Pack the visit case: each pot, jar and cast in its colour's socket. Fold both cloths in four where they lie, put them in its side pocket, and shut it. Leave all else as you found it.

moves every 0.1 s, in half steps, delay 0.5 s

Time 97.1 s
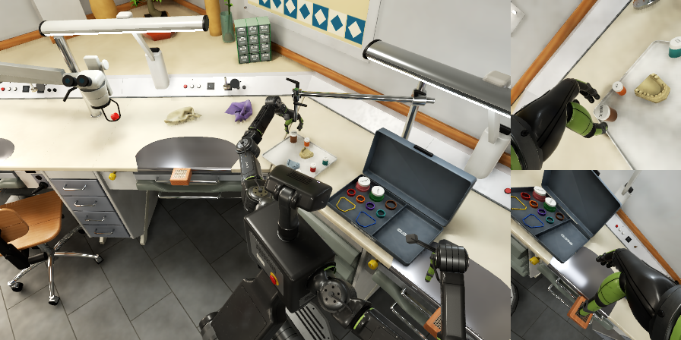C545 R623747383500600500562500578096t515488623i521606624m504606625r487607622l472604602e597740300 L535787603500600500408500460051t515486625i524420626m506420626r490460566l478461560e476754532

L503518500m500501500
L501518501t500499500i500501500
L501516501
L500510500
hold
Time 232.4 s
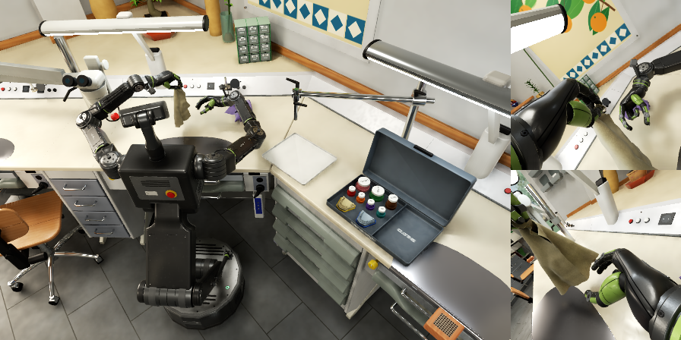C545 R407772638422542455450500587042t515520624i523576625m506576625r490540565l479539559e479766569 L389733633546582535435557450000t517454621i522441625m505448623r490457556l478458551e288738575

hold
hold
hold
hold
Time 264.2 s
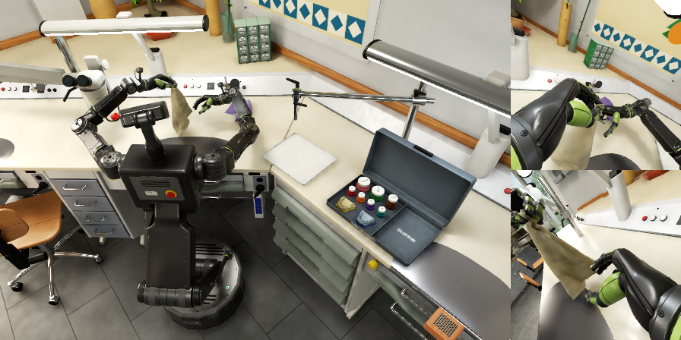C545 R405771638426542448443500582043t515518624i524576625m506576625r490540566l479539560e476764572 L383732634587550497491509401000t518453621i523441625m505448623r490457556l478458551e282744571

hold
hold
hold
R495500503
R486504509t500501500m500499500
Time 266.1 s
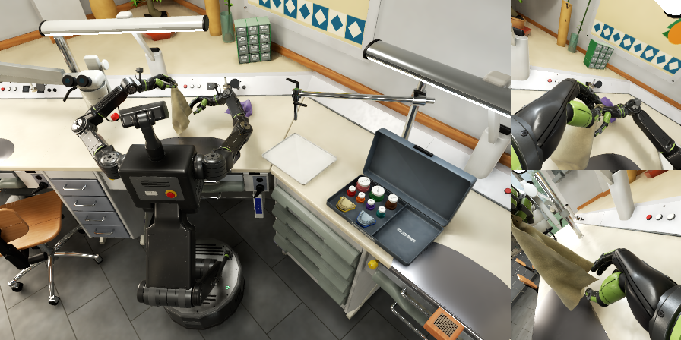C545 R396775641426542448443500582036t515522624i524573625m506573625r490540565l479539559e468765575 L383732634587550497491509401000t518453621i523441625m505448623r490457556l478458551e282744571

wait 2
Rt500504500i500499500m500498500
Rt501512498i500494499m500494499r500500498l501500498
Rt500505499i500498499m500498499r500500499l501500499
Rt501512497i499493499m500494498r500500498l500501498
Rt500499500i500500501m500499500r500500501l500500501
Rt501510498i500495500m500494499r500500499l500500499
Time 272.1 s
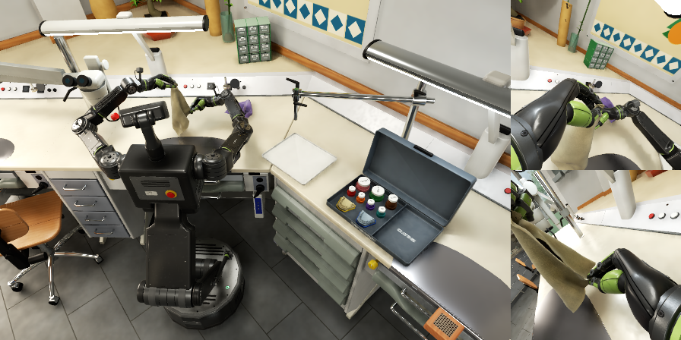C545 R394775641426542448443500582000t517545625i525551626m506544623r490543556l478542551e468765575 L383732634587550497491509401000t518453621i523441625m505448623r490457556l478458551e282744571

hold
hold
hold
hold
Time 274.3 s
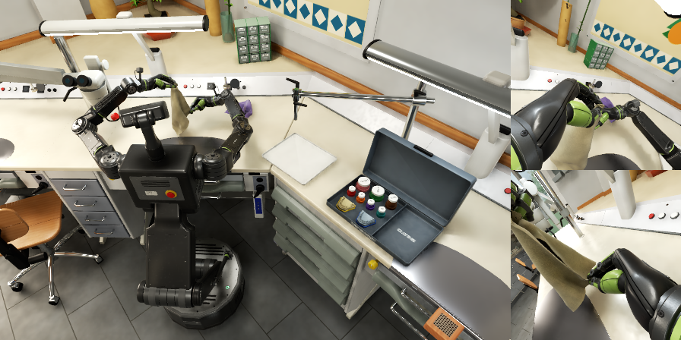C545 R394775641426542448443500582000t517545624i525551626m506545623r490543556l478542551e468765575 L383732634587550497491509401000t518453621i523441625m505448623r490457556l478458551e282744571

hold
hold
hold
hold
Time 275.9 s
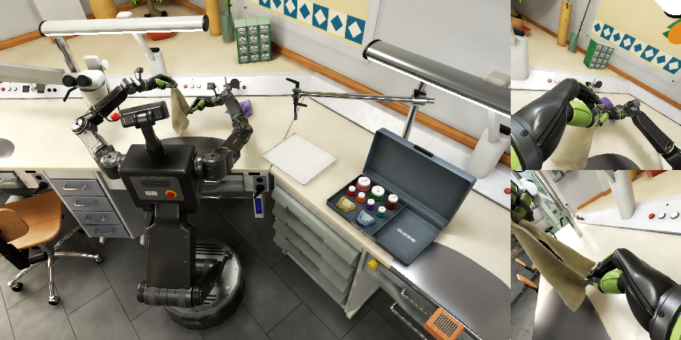C545 R394775641426542448443500582000t517545624i525551626m506544623r490543556l478542551e468765575 L383732634587550497491509401000t518453621i523441625m505448623r490457556l478458551e282744571

hold
hold
hold
hold
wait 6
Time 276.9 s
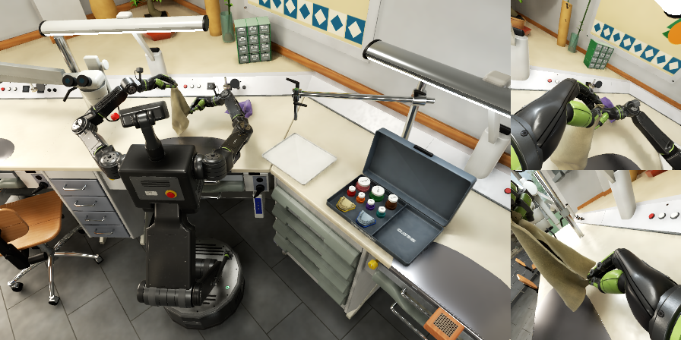C545 R394775641426542448443500582000t517545624i525551626m506544623r490543556l478542551e468765575 L383732634587550497491509401000t518453621i523441625m505448623r490457556l478458551e282744571

hold
hold
hold
hold
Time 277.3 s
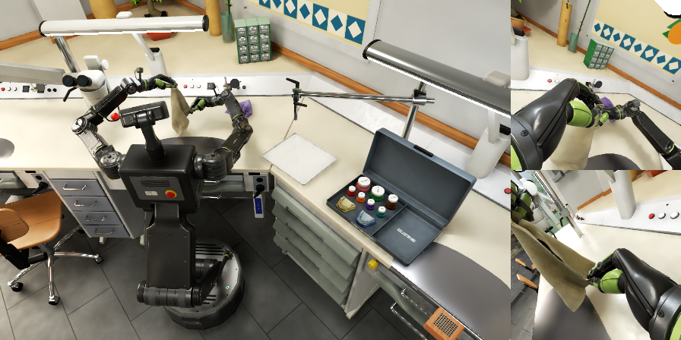C545 R394775641426542448443500582000t517545624i525551626m506544623r490543556l478542551e468765575 L383732634587550497491509401000t518453621i523441625m505448623r490457556l478458551e282744571

hold
hold
hold
hold
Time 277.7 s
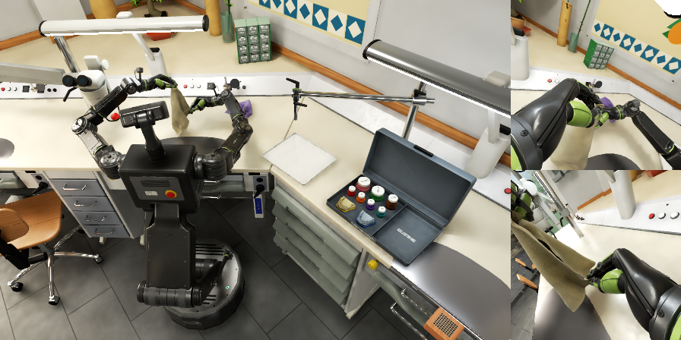C545 R394775641426542448443500582000t517545624i525551626m506544623r490543556l478542551e468765575 L383732634587550497491509401000t518453621i523441625m505448623r490457556l478458551e282744571

hold
hold
hold
hold
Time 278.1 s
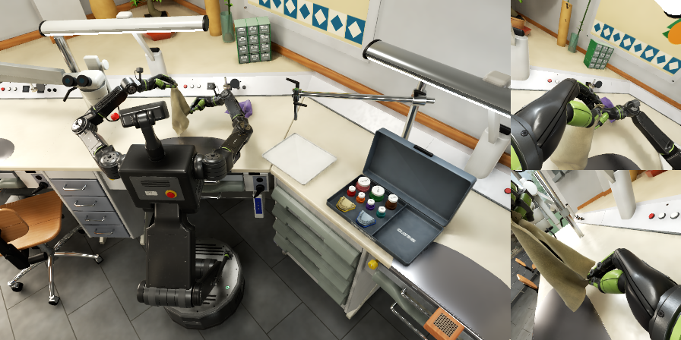C545 R394775641426542448443500582000t517545624i525551626m506544623r490543556l478542551e468765575 L383732634587550497491509401000t518453621i523441625m505448623r490457556l478458551e282744571

hold
hold
hold
hold
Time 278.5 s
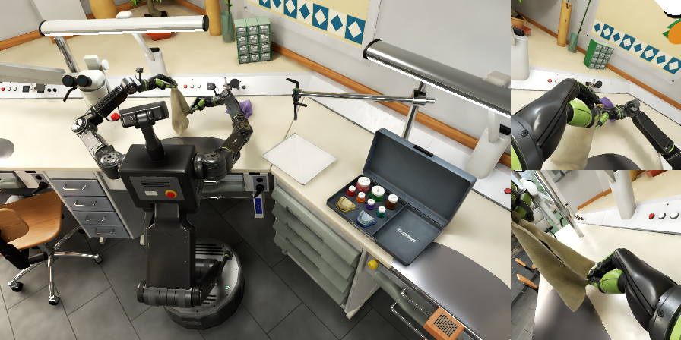C545 R394775641426542448443500582000t517545624i525551626m506544623r490543556l478542551e468765575 L383732634587550497491509401000t518453621i523441625m505448623r490457556l478458551e282744571

hold
hold
hold
hold
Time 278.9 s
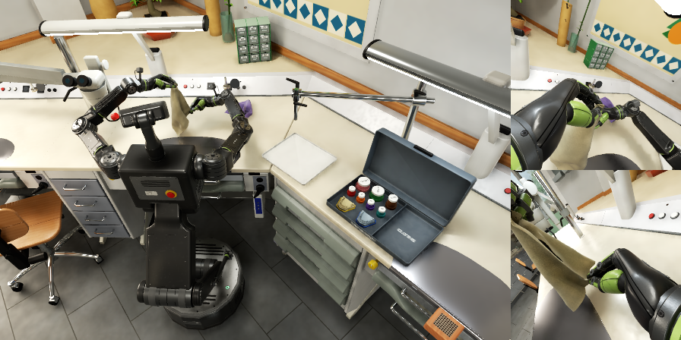C545 R394775641426542448443500582000t517546624i526551626m506544623r490543556l478542551e468765575 L383732634587550497491509401000t518453621i523441625m505448623r490457556l478458551e282744571

hold
hold
hold
hold
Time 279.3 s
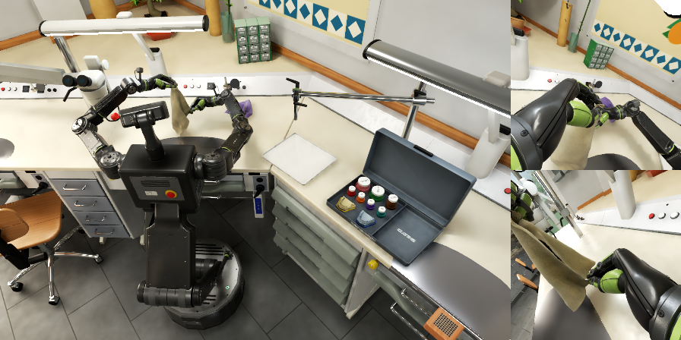C545 R394775641426542448443500582000t517546624i526552626m506544623r490543556l478542551e468765575 L383732634587550497491509401000t518453621i523441625m505448623r490457556l478458551e282744571

hold
hold
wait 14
R505496497503504497500 L499498499501500501500
R512494495505508494500 L494500500503500503500
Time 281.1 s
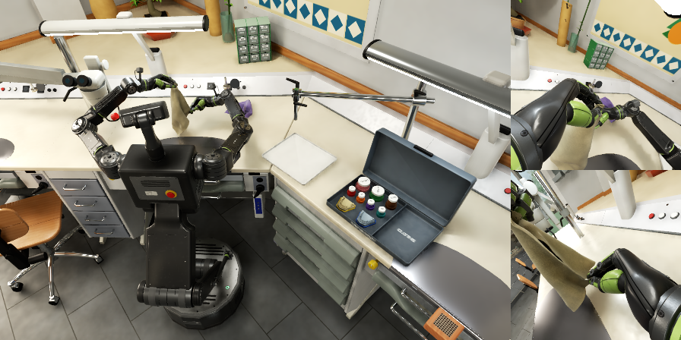C545 R394775641426542448443500582000t517546624i526552626m506544623r490543556l478542551e468765575 L383732634587550497491509401000t518453621i523441625m505448623r490457556l478458551e282744571

R521490495509514490500 L492502500503498503500
R526488491512518487500 L487506502504498504500
R528484490513518485500 L486508504506500505500
R526482491512520484500 L486508504506500505500e493500493
R524482492512520484500 L486508504504500504500e491500492
R524482492512518487500 L486510504504500504500
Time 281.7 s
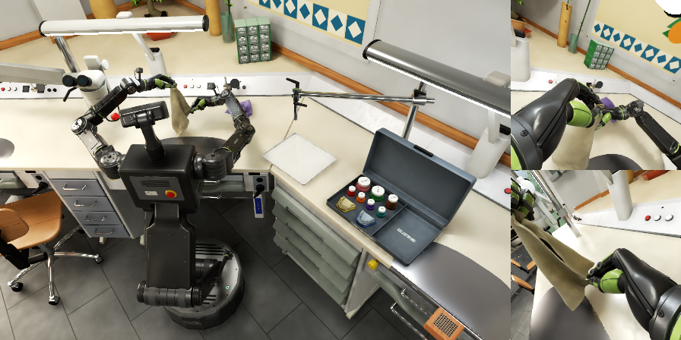C545 R396774641425547454448499585000t517546624i526552626m506544623r490543556l478542551e474765572 L382733635586551498492510401000t518453621i523441625m505448623r490457556l478458551e281744571

R522480490512518487500 L489512503504498504500
R521480492513520485500 L489512506506498505500
R518478500512520484500 L489510512506500505500
R518476510510518482500 L490510520506500505500
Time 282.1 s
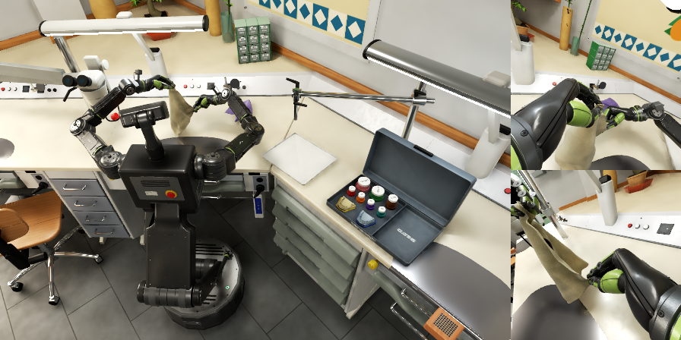C545 R402772640426560470461497592000t518546624i526552626m506544623r490543556l478542551e485761567 L379735636584554500491514401000t518453621i523441625m505448623r490457556l478458551e279744569

R514474520510516482500 L489508530505498507500
R512474529509516484500e489456509 L487508539503498508500e510500509
R509472532508516483500 L485508540503498508500
R509468532508516483500 L488508540503498508500
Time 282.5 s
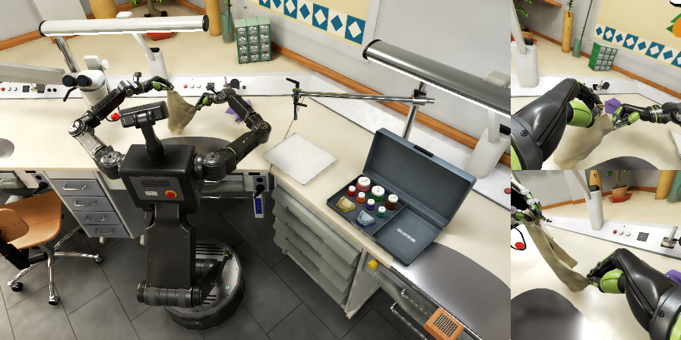C545 R406769640430570487473492596000t518546624i526552626m506544623r490543556l478542551e492754563 L376738638582557503491517402000t518453621i523441625m505448623r490457556l478458551e278745568

R507468531508516483500 L489510539505496507500
R507468531509518481500 L489510539506496508500
R505468531509518481500 L491512540505498510500
R503468532509516481500 L491512540503498508500
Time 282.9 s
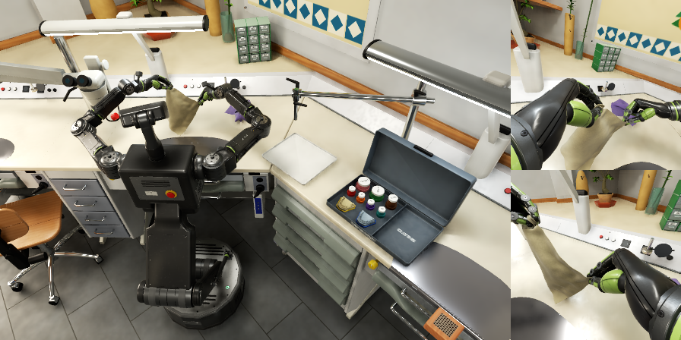C545 R410764646438579500484488598000t518546624i526552626m506544623r490543556l478542551e491745564 L373740646579561505491520402000t518453621i523441625m505448623r490457556l478458551e281745571

R503468532508516483500 L494514540503498508500
R500468533509516484500 L497512540505498510500
R499468531510516482500 L497512540506498508500
R497470530508516483500 L496510537505496507500
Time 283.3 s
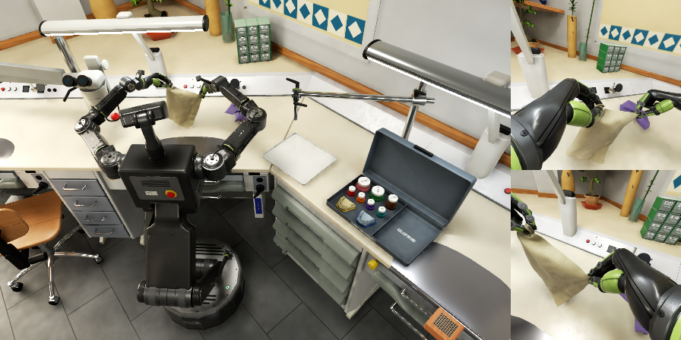C545 R411758654450586512495484598000t518546624i526553626m506544623r490543556l478542551e486738567 L370743656575565509492522403000t518453621i523441625m505448623r490457556l478458551e285746574

R498478523506514487500m499492494 L500508527503498505500
R499484513505508491500m499494496 L501504517502498504500
R502490504
R501496499501502499500
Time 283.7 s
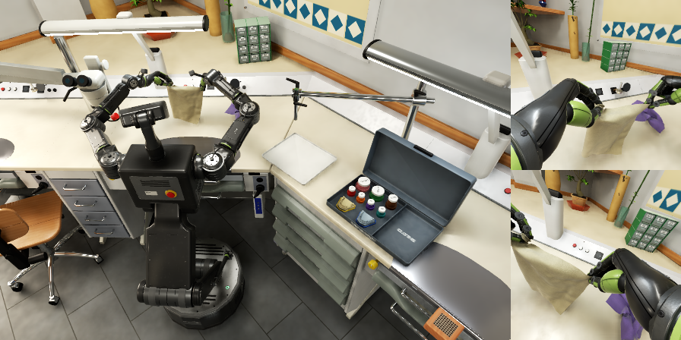C545 R412752662463590522503477597000t518548624i526553627m505541621r490543556l478542551e478731570 L369747665571570511491525404000t518453621i523441625m505448623r490457556l478458551e290746578

hold
Ri492478490
hold
hold
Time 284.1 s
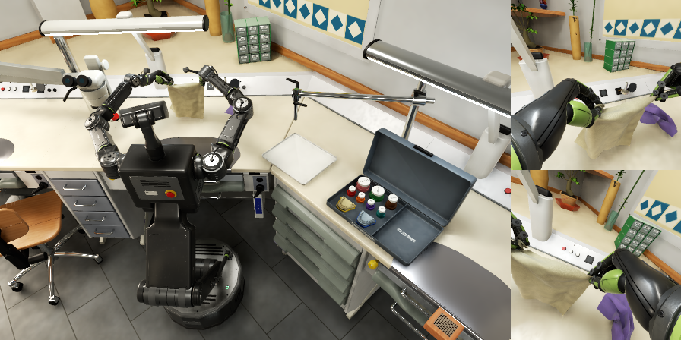C545 R412748667471592527508474596000t518548624i526554627m505539620r490543556l478542551e473728572 L369748670569572513492526404000t518453621i523441625m505448623r490457556l478458551e293746580

hold
hold
hold
hold
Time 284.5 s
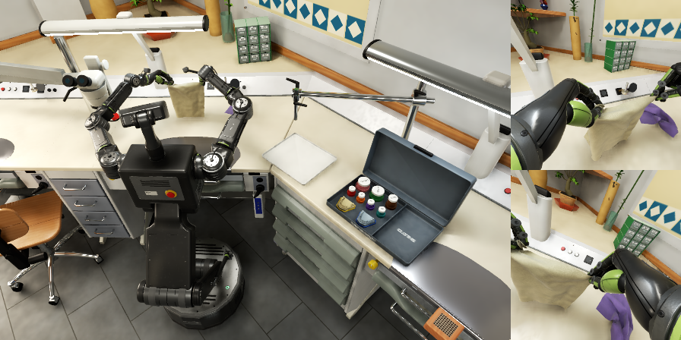C545 R412748666472592528508474596000t518548624i526554627m505539620r490543556l478542551e473728572 L369748670569572513492526404000t518453621i523441625m505448623r490457556l478458551e293746580

hold
hold
hold
hold
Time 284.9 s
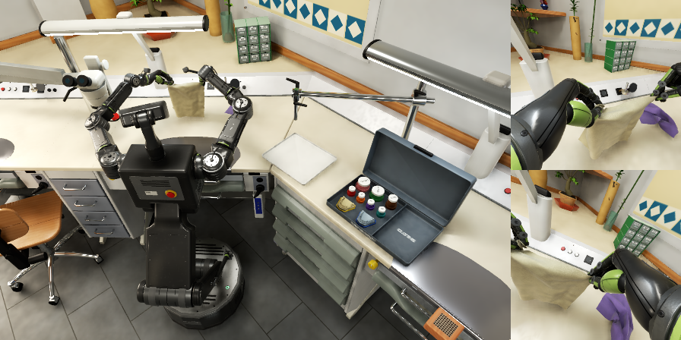C545 R412748666472592528509474596000t518548624i526554627m505539620r490543556l478542551e473728572 L369748670569572513492526404000t518453621i523441625m505448623r490457556l478458551e293746580

hold
hold
hold
hold
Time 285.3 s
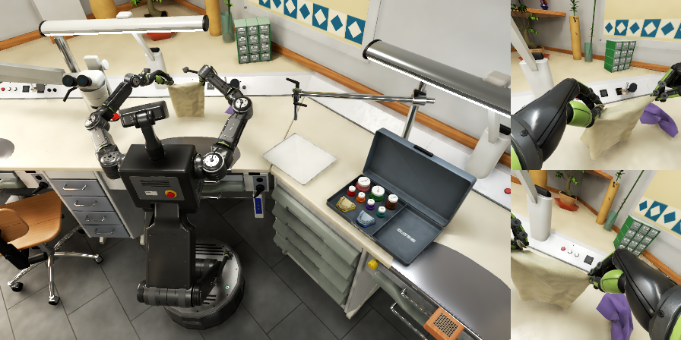C545 R412749666472592528509474596000t518548624i526554627m505539620r490543556l478542551e473728572 L369748670569572513492526404000t518453621i523441625m505448623r490457556l478458551e293746580

hold
hold
hold
hold
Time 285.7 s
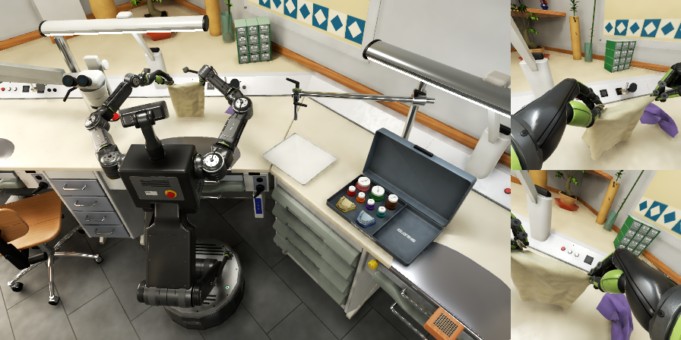C545 R412749666472592528509474596000t518548624i526554627m505539620r490543556l478542551e473728572 L369748670569572513492526404000t518453621i523441625m505448623r490457556l478458551e293746580

hold
hold
hold
R503498505503500500500 L502498507504500501500
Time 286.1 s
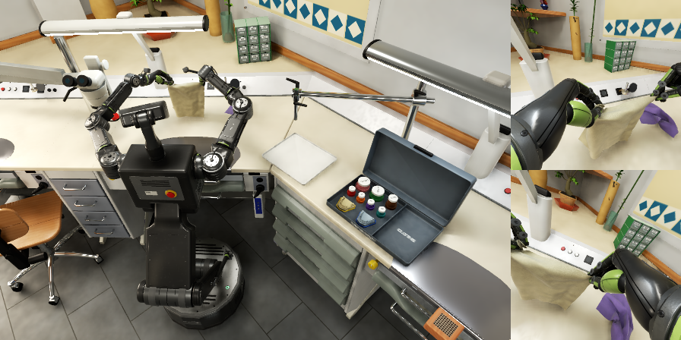C545 R412748666472592528509474596000t518548624i526554627m505539620r490543556l478542551e473728572 L369748670569572513492526404000t518453621i523441625m505448623r490457556l478458551e293746580

R504500517507500501500 L502498518509500502500
R506502529511500499500 L503502530511500502500
R506502538515500498500e482506508 L505502539517498502500
R507504541518500498500 L505504539517498502500e528504514
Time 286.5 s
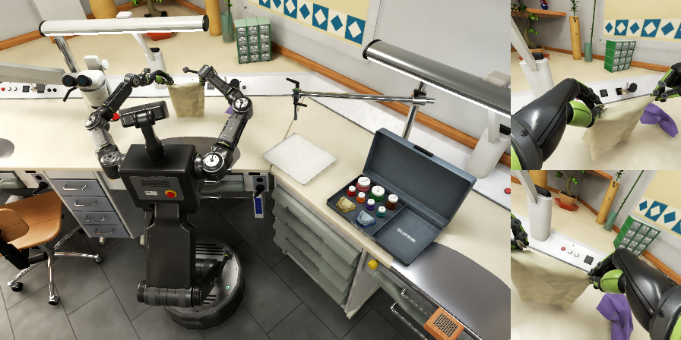C545 R412748667472592528509474596000t518548624i526554627m505539620r490543556l478542551e473728572 L369748670569572513492526404000t518453621i523441625m505448623r490457556l478458551e293746580

R505504531517500499500 L505506531517498502500
R502514504 L502512504
R499524477504500501500 L499524477
R499528465 L497526465
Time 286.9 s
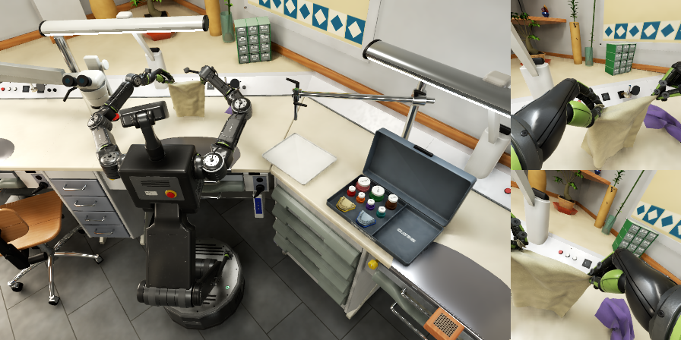C545 R413749673472590534508467594000t518548624i526554627m505539620r490543556l478542551e470729573 L369749677568571520492534406000t518453621i523441625m505448623r490457556l478458551e297748582

R499528462 L498528463
R498532460497500500500 L498530460497500503500
R498536458492500500500 L498534458493500505500
R497536455490500502500 L499536456492500503500
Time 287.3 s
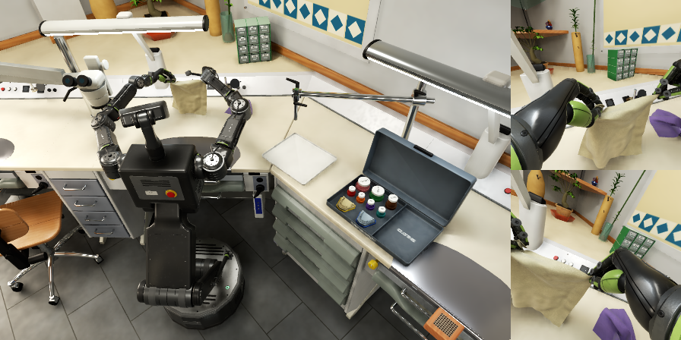C545 R413753676473587541508459591000t518548624i526554627m505539619r490543556l478542551e472732573 L369752680567570525492541409000t518453621i523441625m505448623r490457556l478458551e297750582

R497534455492500500500 L499534453492498503500
R497534455492500500500 L499534453490498505500
R496536453490500502500e515504492 L499536453490500505500
R497536455490500502500 L499536453490500505500
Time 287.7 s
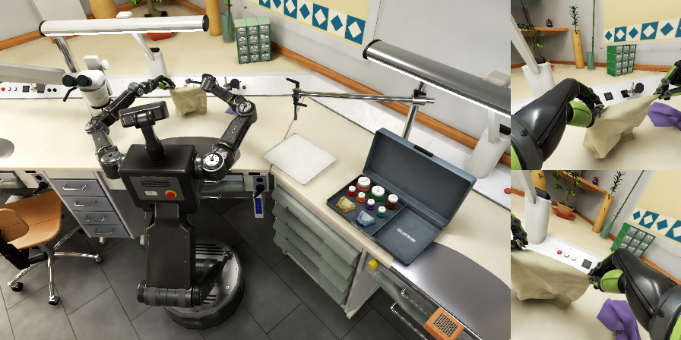C545 R412760668473588539508461592000t518548624i526554627m505539619r490543556l478542551e478734571 L368760671566571524492539408000t518453621i523441625m505448623r490457556l478458551e290752577

R497534455490500499500 L497534455492500506500
R497536455490500499500 L497534455492500506500e481504483
R496536456490498502500 L499536456490500505500e484500485
R497536455490500502500 L499536456490498505500
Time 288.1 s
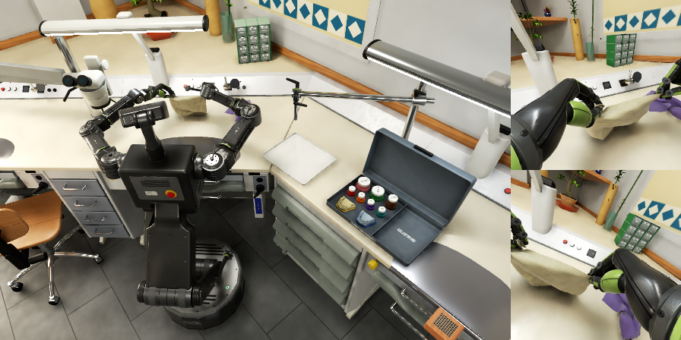C545 R411768658472590534509467594000t518548624i526554627m505539619r490543556l478542551e483737569 L368768662564575520492532406000t518453621i523441625m505448623r490457556l478458551e284754573

R497536455492500500500 L500534455492498503500
R496534456492500500500 L499534453493500505500
R496532456490500502500 L497532455492500506500
R497532455490500502500 L498530458492500506500
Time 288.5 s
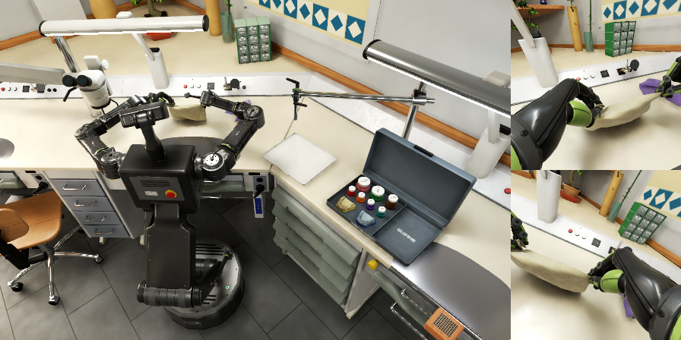C545 R411776648471592527509474596000t518548624i526554627m505539619r490543556l478542551e486739567 L367776652561578515491526404000t518453621i523441625m505448623r490457556l478458551e279755569

R496532456492500500500e507504495 L499532456491500508500
R498532458490500499500 L499530456491500508500
R498530458492500500500 L499530456492500506500
R499530456492500500500 L498530458492500506500
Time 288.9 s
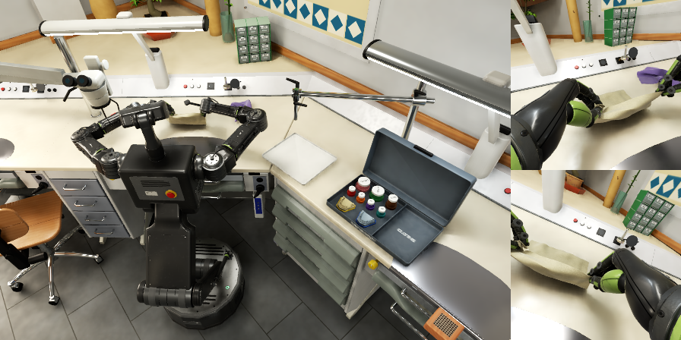C545 R410784639471593521509481598000t518548624i526554627m505539619r490543556l478542551e489742565 L366784643558581512492520402000t518453621i523441625m505448623r490457556l478458551e276757565

R496530456490498502500 L498530458492500506500
R496528459490498502500 L499526459492500506500
R498524460492500500500 L501524460492500506500
R498518463493500499500 L501518463493500505500
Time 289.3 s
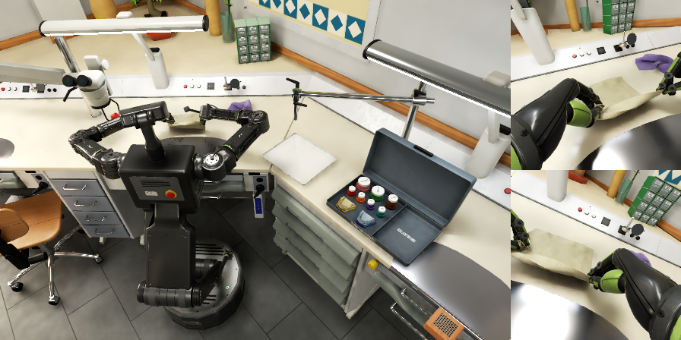C545 R409792630471594515509487599000t518548624i526554627m505539619r490543556l478542551e491743564 L365791633554584506491513401000t518453621i523441625m505448623r490457556l478458551e273758562

R498514466493500499500 L498514466493500505500
R498514466493500502500 L498514466493500505500
R497512468493500502500e503500497 L500512467493500505500e494494495
R499508475494500500500 L500508476495500503500
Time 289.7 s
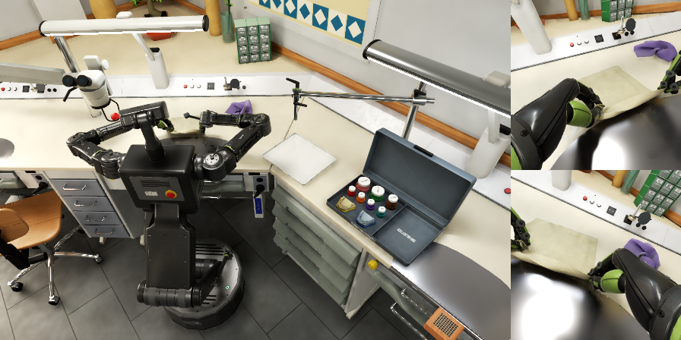C545 R408798621470595509509493599000t518548624i526554627m505538619r490543556l478542551e492746563 L365798625550587501491507401000t518453621i523441625m505448623r490457556l478458551e272760560

R501504484 L501504484
R501502493 L500502492
hold
R500498497
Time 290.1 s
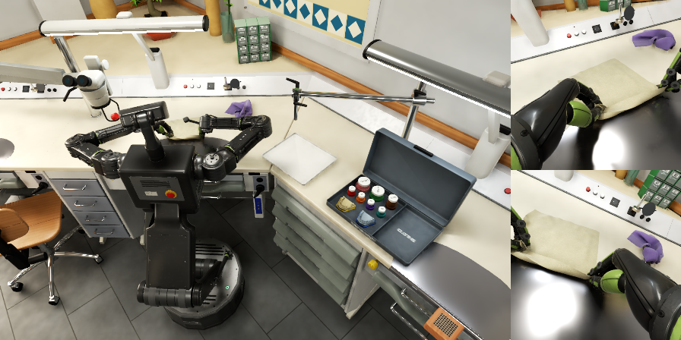C545 R408801614469595504509498600000t518548624i526554627m505538619r490543556l478542551e493748562 L364801617547588497491502400000t518453621i523441625m505448623r490457556l478458551e270760558

hold
hold
hold
hold
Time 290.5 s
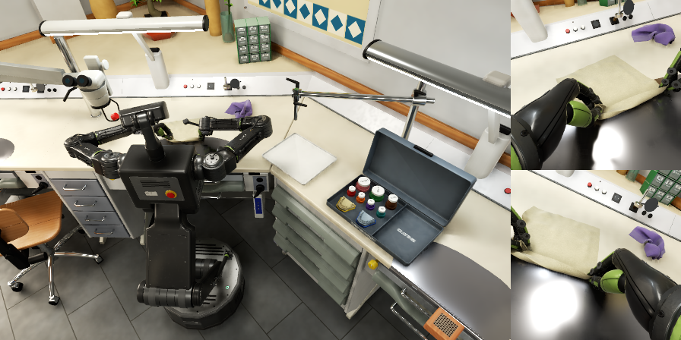C545 R407802612470595503509499600000t518548623i526554627m505538619r490543556l478542551e493748562 L364802616547588496491500400000t518453621i523441625m505448623r490457556l478458551e270759558

hold
L501496493500498497500
L499496489500496492500
L495496485501492484500
L495496482500490482500
L495496479500490479500
L495496479500490479500
L495496479500490479500
L495496479500490479500
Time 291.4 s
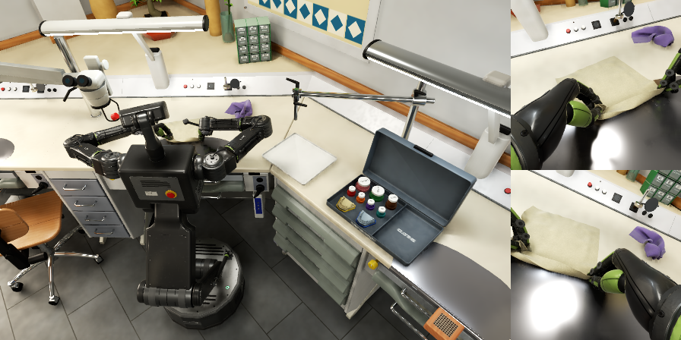C545 R407802612470595503509500600000t518548623i526554627m505538619r490543556l478542551e493748562 L364801614551586497493500400000t518453621i523441625m505448623r490457556l478458551e268760555

L496496480500488479500
L496496480502490480500
L498498485501492484500
L499498489501496490500t502475486
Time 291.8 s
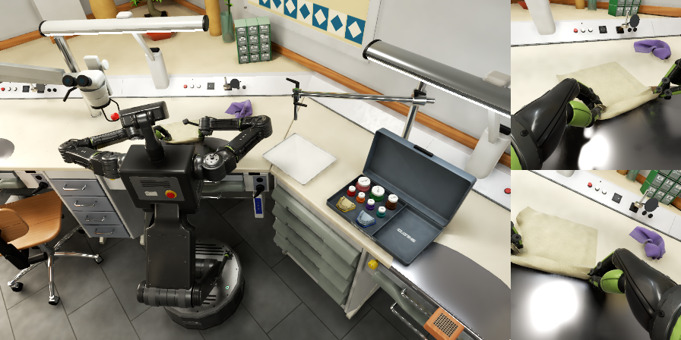C545 R407802612470595503509499600000t518548623i526554627m505538619r490543556l478542551e493748562 L363801610564577501501501400000t518453621i523441625m505448623r490457556l478458551e264761548

L500498494501498496500t501483492i499515495m501506496r500501502l500501501
Lt498500500i500506498m501498500r500501504l501501503
Lt497512503i500500499m501492502r500503507l501502507
Lt496514503i499499500m500492502r500502507l500501504
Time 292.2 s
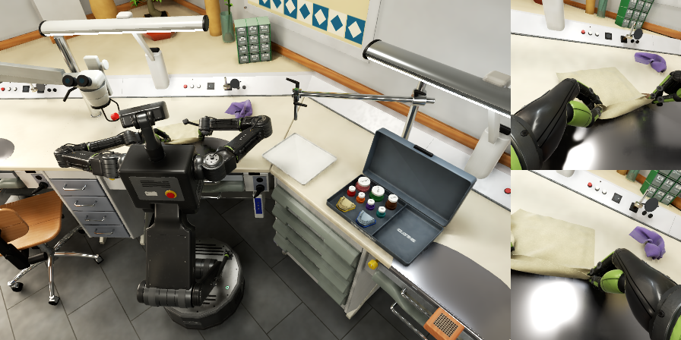C545 R407802612470595503509499600000t518548623i526554627m505538619r490543556l478542551e493748562 L362800607574566507509500400000t518453621i523441625m505448623r490457556l478458551e261762542

Lt496514502m500492502r500501505
Lt499510501i500494501m500493501l500500502
Lt500507500i500493500m500493500r500500502
hold
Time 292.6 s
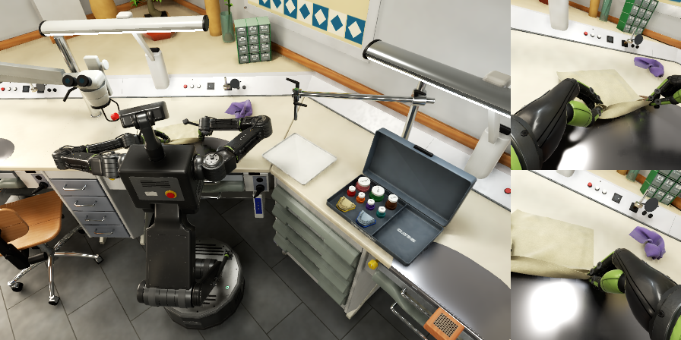C545 R407802612470595503509499600000t518548623i526554627m505538619r490543556l478542551e493748562 L362800606576564508510500401000t519455622i524441626m506447623r490458559l478459553e261762541

Ll501500501
hold
hold
Lt500506500i500494500m500494500l500501501
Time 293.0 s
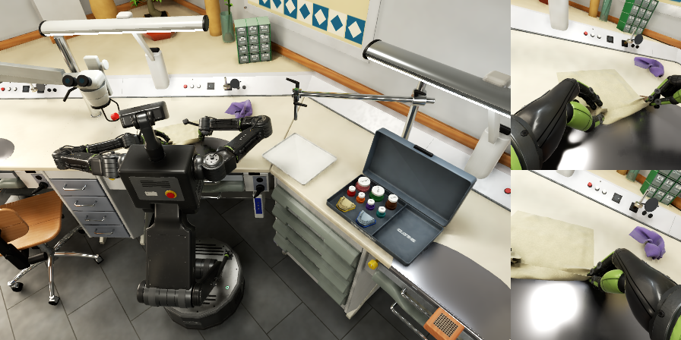C545 R407802612470595503509499600000t518548623i526554627m505538619r490543556l478542551e493748562 L362800606576564508510500401019t515471624i523437626m506436626r490460565l478460557e261762541

hold
hold
hold
hold
hold
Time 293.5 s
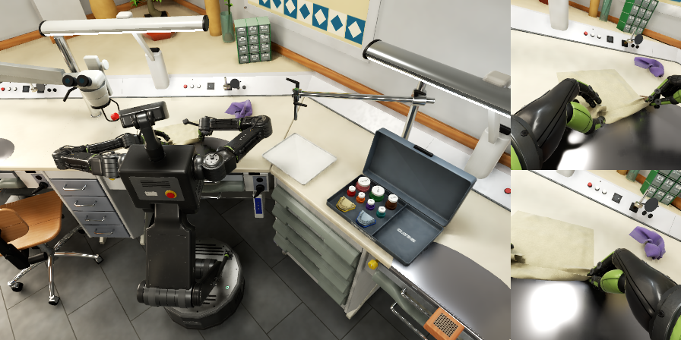C545 R407802612470595503509499600000t518548623i526554627m505538619r490543556l478542551e493748562 L362800606576564508510500401028t515475624i523431626m506431625r490460566l479461559e261762541

L491486495499504510500
L483472492498508523500
L478466491499510526500
L477468490499510526500
L480470490497510527500
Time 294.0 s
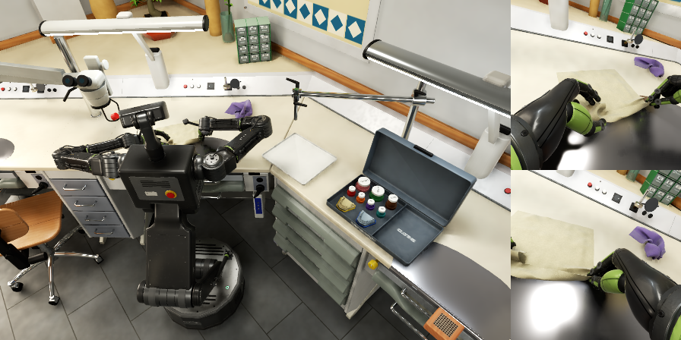C545 R407802612470595503509499600000t518548623i526554627m505538619r490543556l478542551e493748562 L362800606576564508510500401037t515479624i524427626m506427625r490460566l479461560e261762541

L484472491499512528500
L491476492499512528500
L495478493500510530500
L497480495500510530500
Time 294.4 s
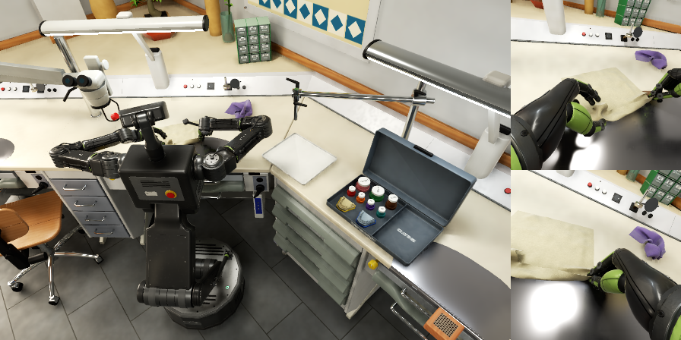C545 R407802612470595503509499600000t518549623i526554627m505538619r490543556l478542551e493748562 L357794605564576503504501400037t515479624i524427626m506427625r490460566l479461560e260757540

L497480495502510528500e512484529
L498486496501506517500
hold
hold
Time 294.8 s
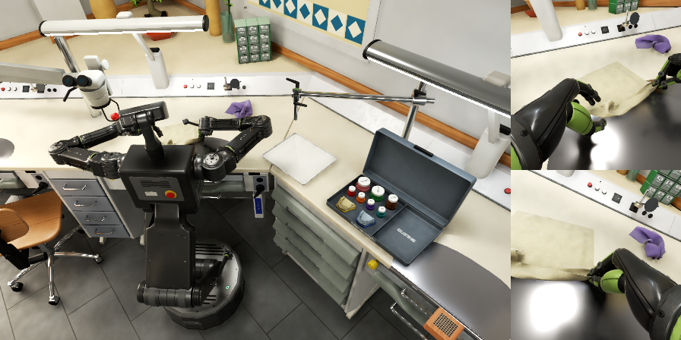C545 R407802612470595503509499600000t518549623i526554627m505538619r490543556l478542551e493748562 L353790603547588498496500400037t515479624i524427626m506427625r490460566l479461560e261754544

hold
hold
hold
L503500500
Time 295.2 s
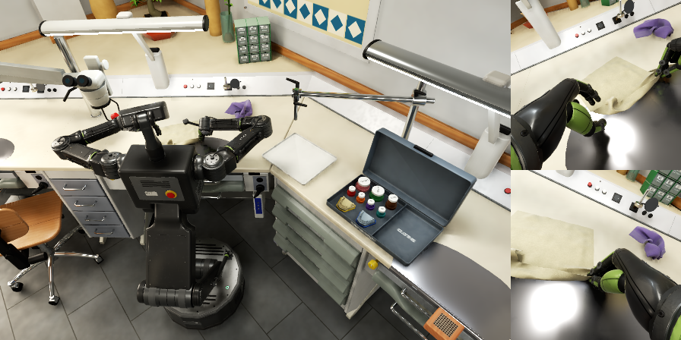C545 R407802612470595503509499600000t518549623i526554627m505538619r490543556l478542551e493748562 L352788603534594497491500400037t515479624i524427626m506427625r490460566l479461560e263752548

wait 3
L506498503499506504500
L512500505498512509500t500501500
L518502510495518514500
L522506514492522517500
